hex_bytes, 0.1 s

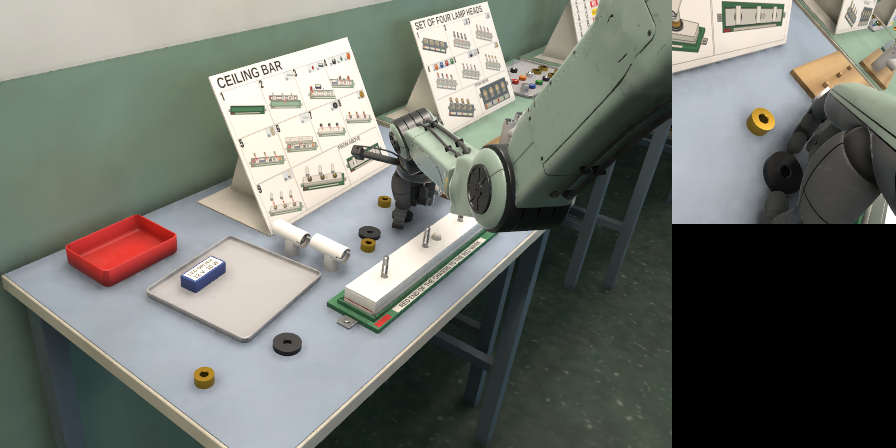R 180 626 1110, 0 100 0, 31 0 95, 29, tips 22 23 129, 23 89 130, 8 53 78, -13 50 70. Base. Camera 624, 4 50 86, 100 -7 0

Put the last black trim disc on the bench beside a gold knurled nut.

7F77E777D800800800B528008008008008008008007F680E800800800800800800
